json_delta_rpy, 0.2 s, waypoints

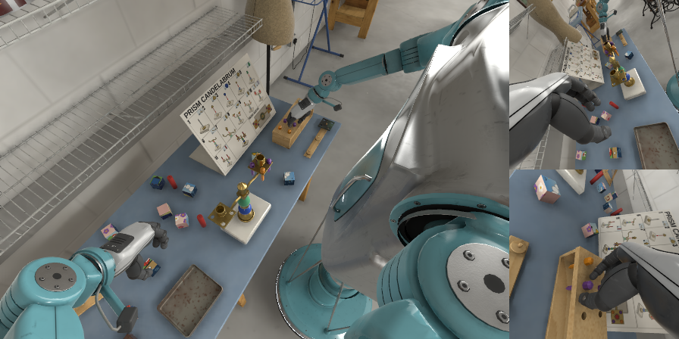R 417 -381 86, 22 -14 -97, 53 85 0, 17, tips 15 24 124, 15 69 126, 6 43 74. L 401 340 363, 0 0 -100, -33 94 0, 40, tips 15 -19 124, 24 -74 126, 6 -74 125. Base. Camera 145 347 875, 31 -46 -83, -85 -52 -3

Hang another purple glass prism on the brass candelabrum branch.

{"right": {"position": {"x": 0.1, "y": -0.2, "z": 0.1}, "grip": 0.09, "thumb": {"thumb_x": 0.0, "thumb_y": 4.9, "thumb_z": 0.0}, "index": {"index_x": 0.0, "index_y": -5.9, "index_z": 0.0}, "middle": {"middle_x": -0.1, "middle_y": 0.1, "middle_z": 0.2}}, "left": {"position": {"x": -0.1, "y": 0.2, "z": 0.1}, "grip": 0.42, "thumb": {"thumb_x": -0.2, "thumb_y": -0.1, "thumb_z": 0.0}, "index": {"index_x": 0.0, "index_y": 0.2, "index_z": 0.0}, "middle": {"middle_x": -0.6, "middle_y": 0.5, "middle_z": -0.1}}}
